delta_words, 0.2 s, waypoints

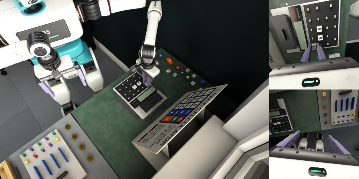R -309 650 411, 0 100 0, -91 0 -41, 128. L 43 869 575, 0 100 0, -66 0 75, 23. Base. Camera 905, -3 85 52, 100 3 0

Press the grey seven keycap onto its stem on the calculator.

R right 0 L down 1 near 1 tipaway 0 open 10 B500500500
